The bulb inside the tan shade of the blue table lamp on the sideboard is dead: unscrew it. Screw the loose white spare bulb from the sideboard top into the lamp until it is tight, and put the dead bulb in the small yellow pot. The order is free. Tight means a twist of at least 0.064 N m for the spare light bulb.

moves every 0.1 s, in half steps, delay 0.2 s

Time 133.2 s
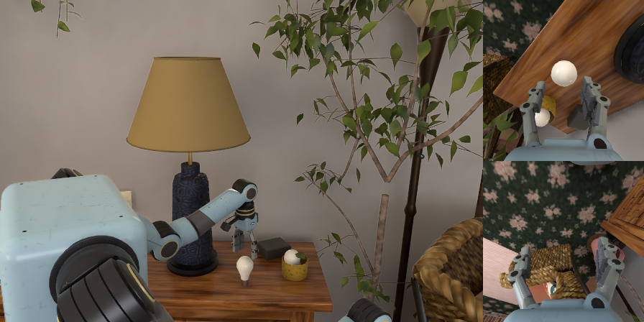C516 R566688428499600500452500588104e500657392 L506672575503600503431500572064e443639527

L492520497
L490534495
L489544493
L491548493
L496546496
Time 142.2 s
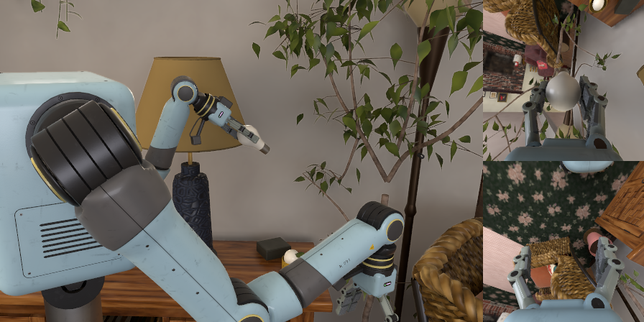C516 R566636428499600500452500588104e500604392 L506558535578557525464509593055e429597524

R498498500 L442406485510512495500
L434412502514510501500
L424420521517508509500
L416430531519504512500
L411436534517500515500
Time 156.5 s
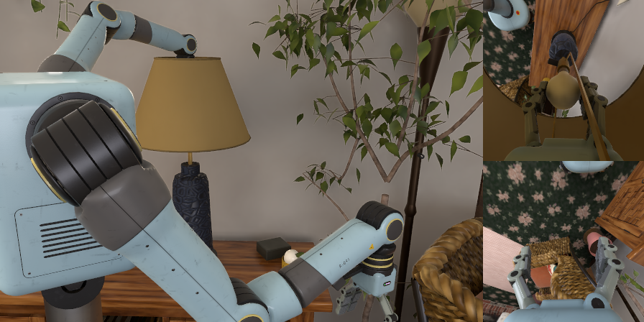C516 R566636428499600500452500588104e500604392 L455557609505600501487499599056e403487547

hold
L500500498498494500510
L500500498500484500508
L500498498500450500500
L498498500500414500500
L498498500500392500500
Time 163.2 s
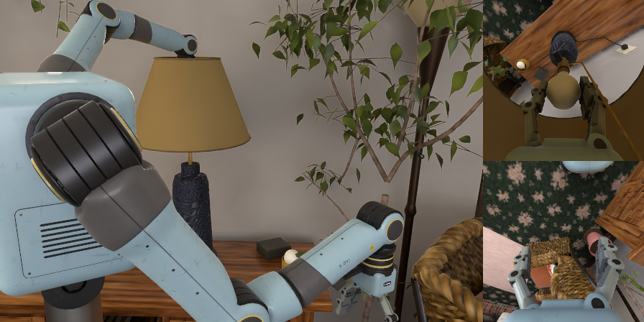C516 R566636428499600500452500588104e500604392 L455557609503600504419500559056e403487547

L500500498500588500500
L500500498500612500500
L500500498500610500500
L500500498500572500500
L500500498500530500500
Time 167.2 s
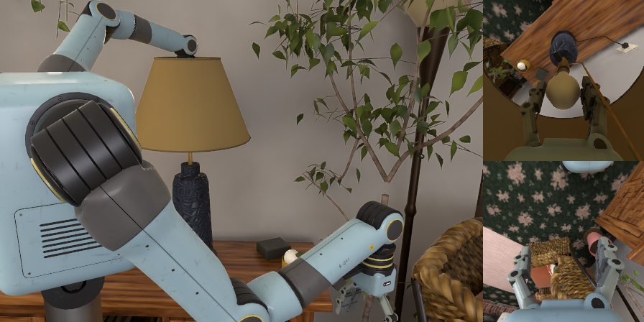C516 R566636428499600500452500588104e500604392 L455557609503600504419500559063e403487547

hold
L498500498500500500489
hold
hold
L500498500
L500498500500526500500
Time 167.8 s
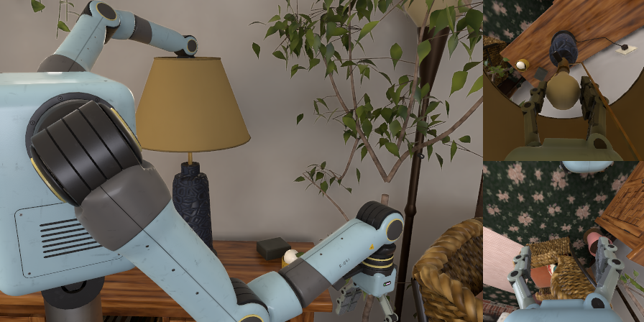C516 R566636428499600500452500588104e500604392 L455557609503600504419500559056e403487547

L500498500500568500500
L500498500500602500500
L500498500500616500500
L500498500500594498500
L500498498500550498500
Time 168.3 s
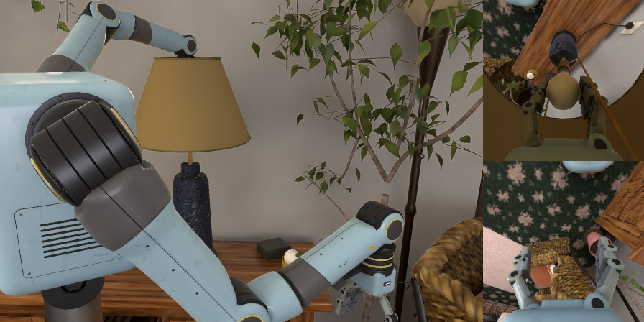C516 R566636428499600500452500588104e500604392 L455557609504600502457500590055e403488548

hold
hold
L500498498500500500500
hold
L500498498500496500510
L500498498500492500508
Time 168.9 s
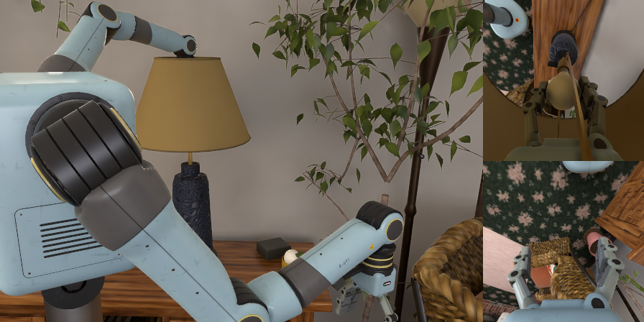C516 R566636428499600500452500588104e500604392 L455558609505600501489499599055e403488548

L500498500500468500500
L500500500500430500500
L500500500500402500500
L498500498500392500500
L498498498500412500500
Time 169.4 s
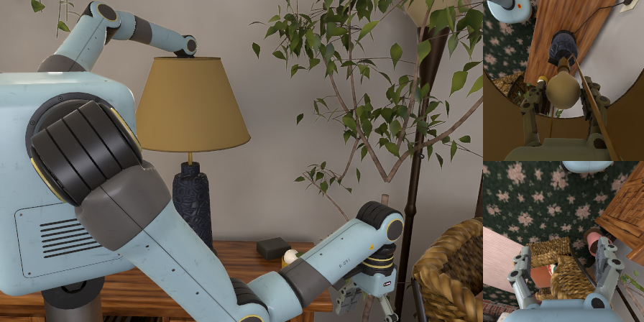C516 R566636428499600500452500588104e500604392 L456557609504600503449500586064e403487547

L498498498500452500500
L500498500
L500500500
hold
L498500498500500500489
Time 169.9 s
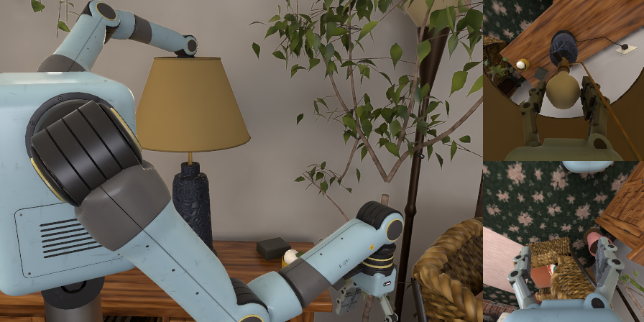C516 R566636428499600500452500588104e500604392 L455557609503600504419500559064e403487547

hold
hold
hold
L500498500500508500500
L500500500500546500500
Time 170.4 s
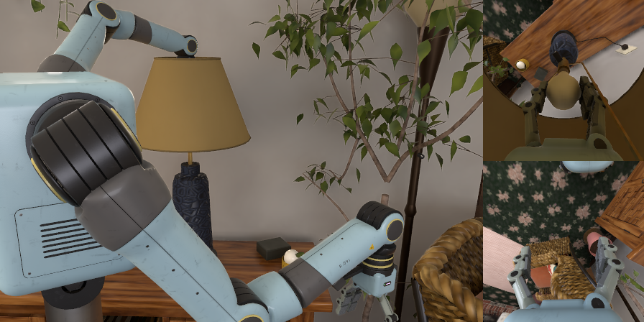C516 R566636428499600500452500588104e500604392 L455557609503600504419500559056e403487547

L500500500500588500500
L500500500500612500500
L500500500500610500500
L500500500500572500500
L500498500500530500500
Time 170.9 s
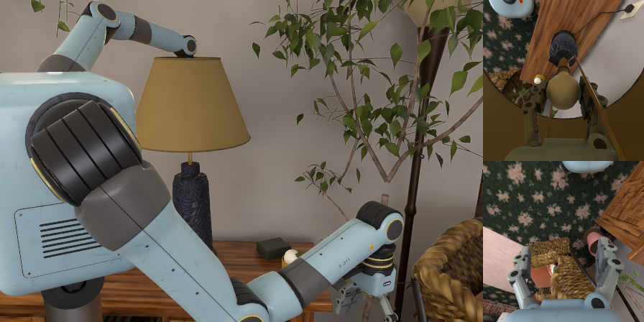C516 R566636428499600500452500588104e500604392 L455558609504600502475500597055e403488548

hold
hold
L500498498500494500508
L500498498500482500500
L500500498500448500500
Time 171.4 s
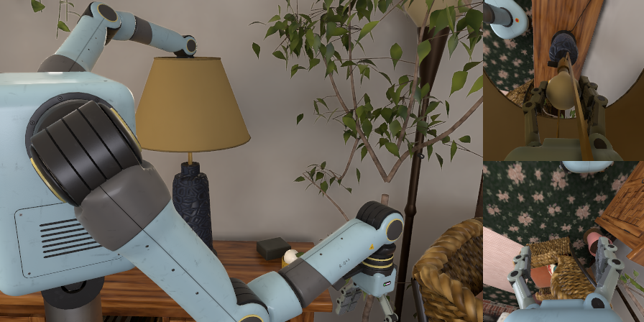C516 R566636428499600500452500588104e500604392 L455558609505600501488499599058e403488548

L500500500500414500500
L498500500500394500500
L498498498500398500500
L500498498500432500500
hold
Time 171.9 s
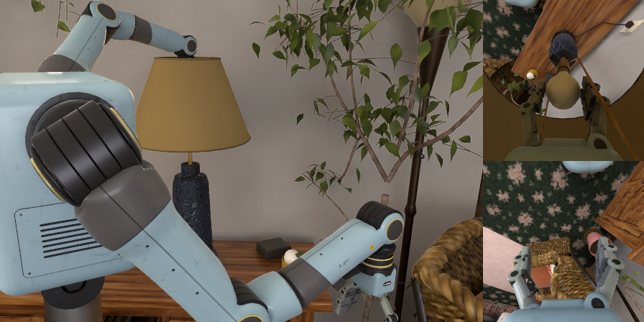C516 R566636428499600500452500588104e500604392 L455558609503600504428500569064e403487547

L500500500500494500500
hold
hold
hold
L498498498500502500489
hold
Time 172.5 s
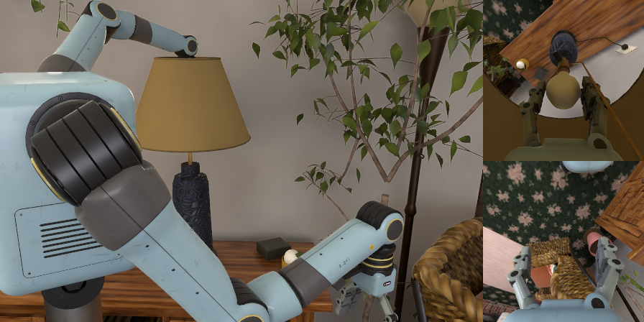C516 R566636428499600500452500588104e500604392 L455558609503600504419500559064e403487547

hold
hold
L500500500500524500500
L500500500500568500500
L500500500500602500500
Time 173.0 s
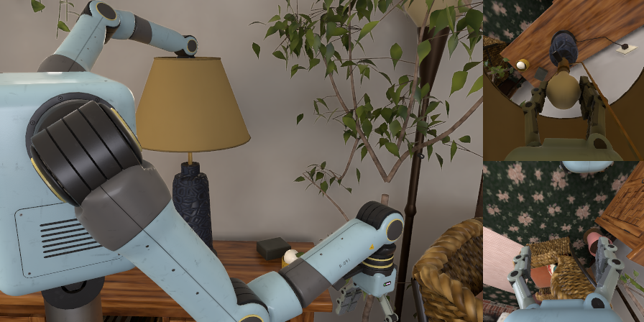C516 R566636428499600500452500588104e500604392 L455557609503600504423500564055e403487547

L500500498500616500500
L500500498500594500500
L500500498500550500500
hold
hold
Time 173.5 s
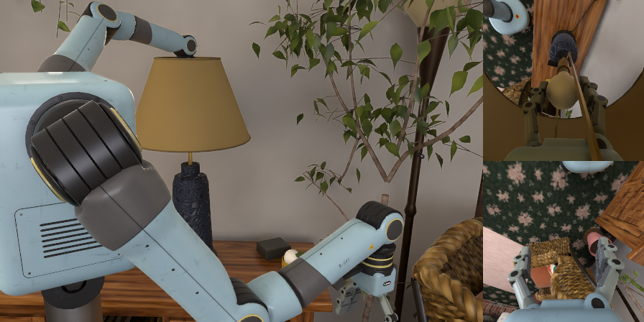C516 R566636428499600500452500588104e500604392 L455558609505600501488499599055e403488548

L500500498498494500508
L500500500500482500500
L500500500500448500500
L500498500500414500500
L498498500500394500500
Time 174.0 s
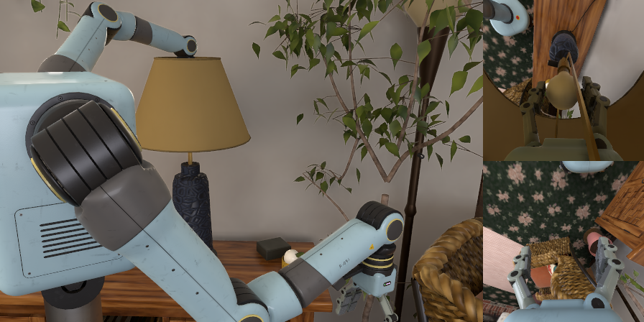C516 R566636428499600500452500588104e500604392 L456558609504600502474500596064e403488548

L498498500500398500500
L498500498500432500500
hold
L500498498500494500500
L500498500
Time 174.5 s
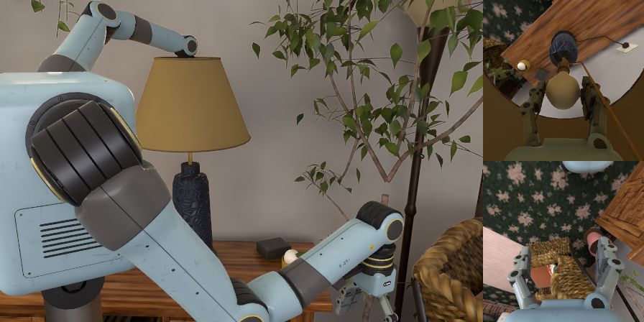C516 R566636428499600500452500588104e500604392 L455558609503600504420500559064e403487547

hold
L498500500500502500489
hold
hold
hold
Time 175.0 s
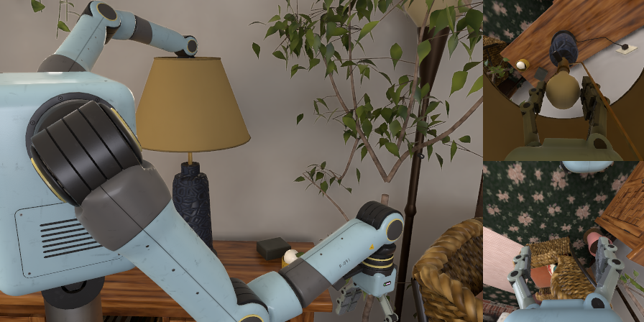C516 R566636428499600500452500588104e500604392 L455558609503600504420500560057e403487547

hold
hold
L498500500500524500500
L500500500500568500500
L498500500500602500500
L498500498500616500500
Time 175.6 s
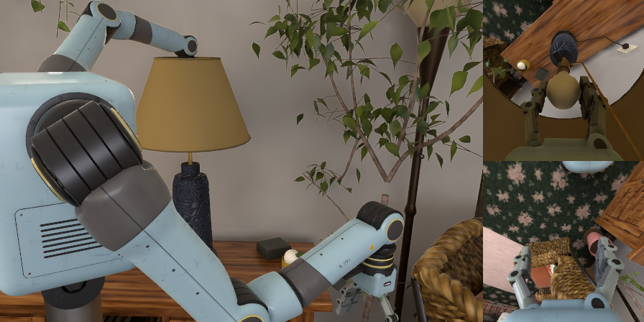C516 R566636428499600500452500588104e500604392 L455558609503600503427500568055e403487547

L498500498500592500500
L498500498500550500500
hold
hold
hold
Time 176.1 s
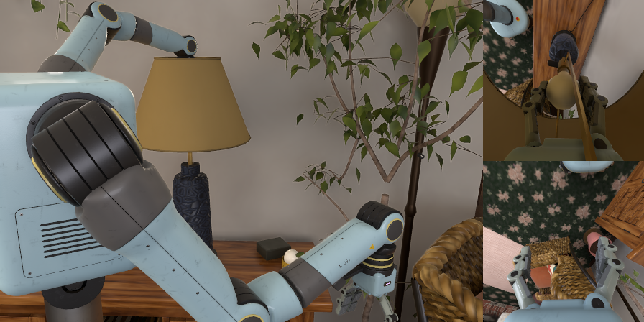C516 R566636428499600500452500588104e500604392 L455558609504600501489500599055e403488548

L498498500500494500510
L498498500500482500508
L500498500500448500500
L500500498500414500500
L500500498500394500500
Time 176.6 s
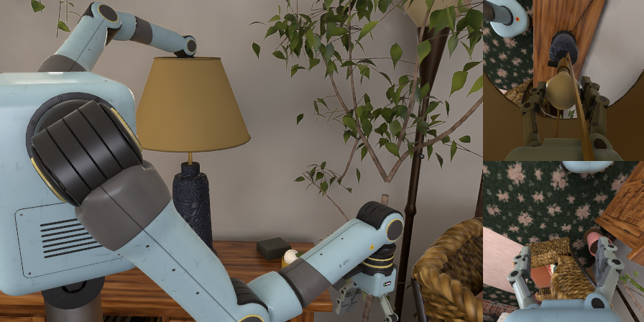C516 R566636428499600500452500588104e500604392 L455558609504600501480500598064e403488548

L500498500500398500500
L500498500500432500500
hold
L498500498500494500500
hold
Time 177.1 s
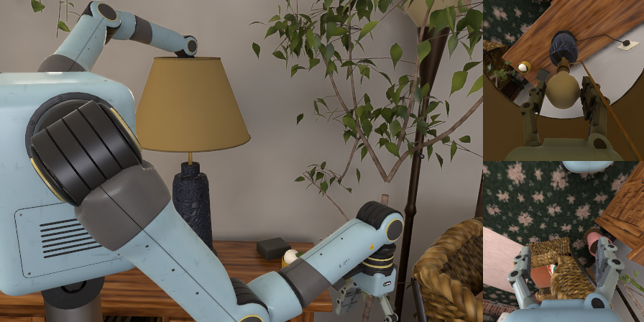C516 R566636428499600500452500588104e500604392 L455558609503600504420500560064e403487547

hold
hold
L500500500500502500489
hold
hold
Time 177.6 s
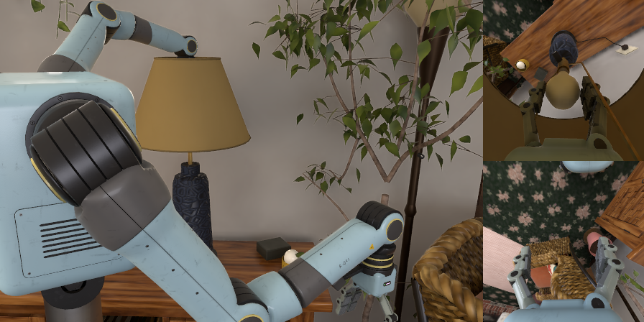C516 R566636428499600500452500588104e500604392 L455558609503600504420500559063e403487547

hold
L498498500500508500500
L498498500500522500500
L498498500500534500500
L498498500500538500500
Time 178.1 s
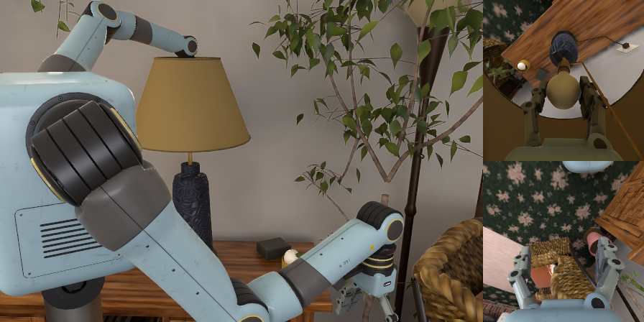C516 R566636428499600500452500588104e500604392 L456558609503600503424500565055e403487547

L498498500500540500500
L498498500500540500500
L498498500500534500500
L498498500500524500500
L498498500500516500500
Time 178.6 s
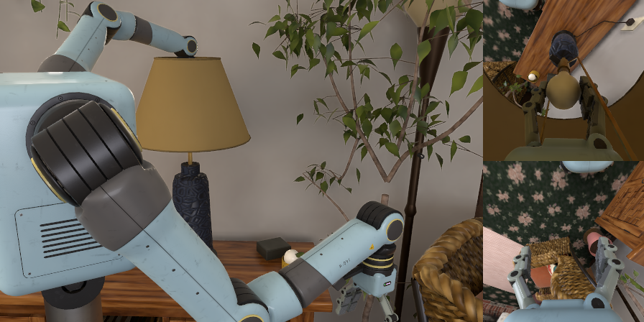C516 R566636428499600500452500588104e500604392 L456558609504600502448500586055e403488548

L498500500500496500500
hold
hold
hold
hold
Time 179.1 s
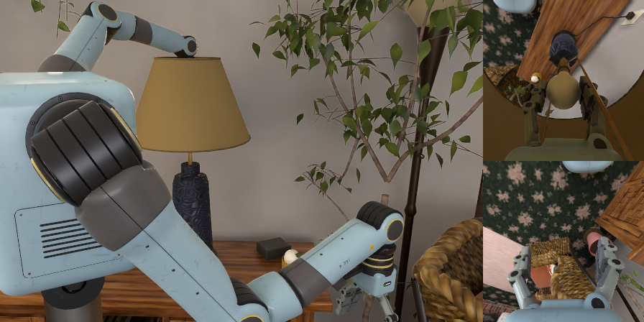C516 R566636428499600500452500588104e500604392 L456558609504600502450500587055e403488548

L498498500500506500500
L498498500500512500500
L498498500500518500500
L498498500500518500500
hold
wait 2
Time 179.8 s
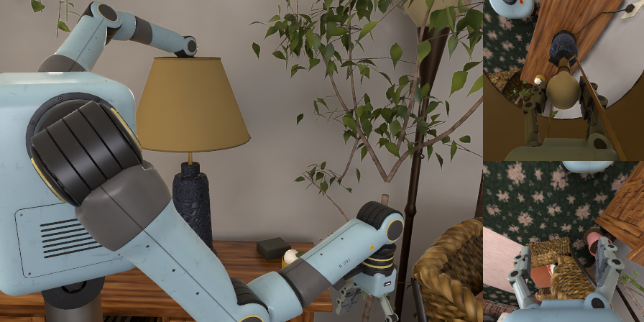C516 R566636428499600500452500588104e500604392 L456558609504600502460500592055e403488548

L498498500500502500511
hold
hold
hold
L500498500500498500500
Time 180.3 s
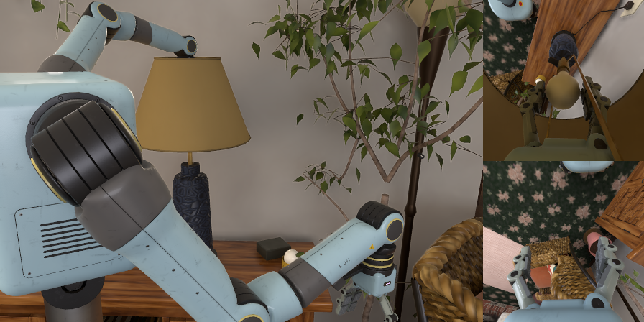C516 R566636428499600500452500588104e500604392 L455558609504600502461500592067e403488548

L500494500500492500500
L500490500498486500500
L500484500498482498500
L502480502496478498500
L502478502494476499500
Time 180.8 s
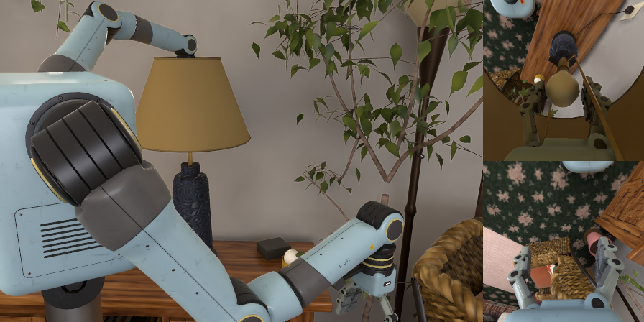C516 R566636428499600500452500588104e500604392 L456556610504600501454501589067e404488547

L505476506492476499500
L505472508492476501500
L503458512496480504500
L499442516501488508500
L499426512505494508500
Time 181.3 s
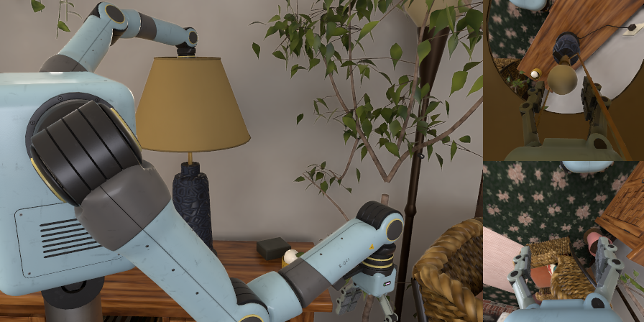C516 R566636428499600500452500588104e500604392 L456549611504600497437505577067e409488547

L498416504
L496406496502500502500
L493398489502502502500
L495394484504502502500
L496392482506500499500
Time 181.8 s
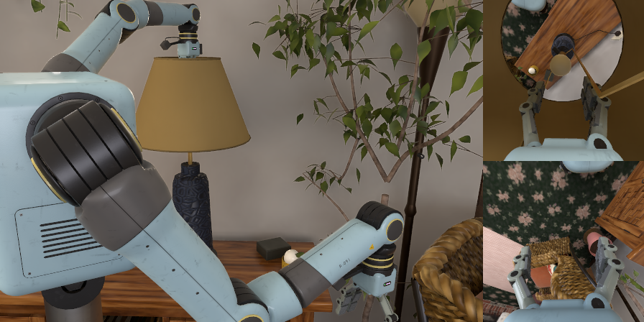C516 R566636428499600500452500588104e500604392 L456528612501600499435501576067e417486544

L494394476509500493500
L489400465513500485500
L482410455516500479500
L480420452516500475500
L486436459512502479500
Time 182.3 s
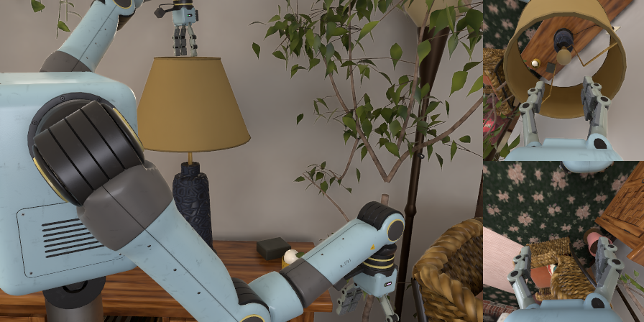C516 R566636428499600500452500588104e500604392 L454502605509599509435499576067e410474536

L494456472507502485500
L499476486503500492500
L502490496502500496500
hold
hold
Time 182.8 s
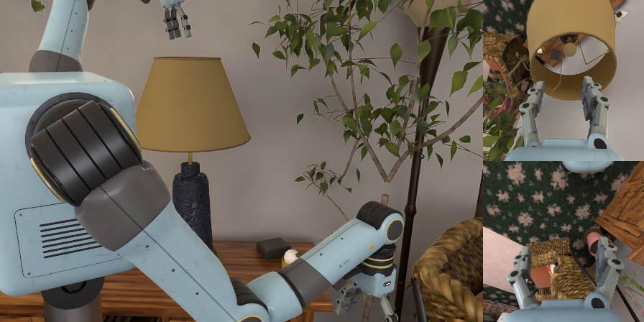C516 R566636428499600500452500588104e500604392 L452492599521596516435502576067e396467530

hold
hold
hold
hold
hold
